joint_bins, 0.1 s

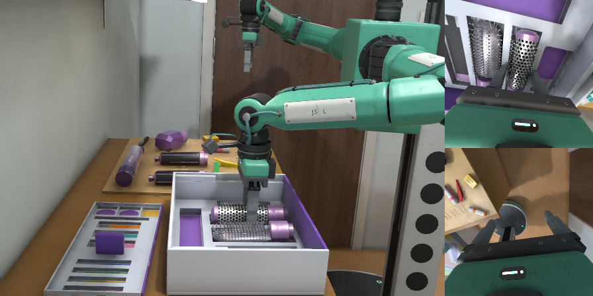R joints 97 57 -77 123 -76 104 -113, 458 -252 242, 0 0 -100, 0 -100 0, 110. L joints 88 99 -100 116 84 -79 29, 382 560 40, 0 1 -100, 20 -98 -1, 54. Torso joints 565. Base. Camera 338 1508 448, 11 -95 -28, -99 -12 5

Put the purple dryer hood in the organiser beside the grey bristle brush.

128 128 128 128 128 128 128 255 130 128 133 129 131 122 129 125 128 128 128 128
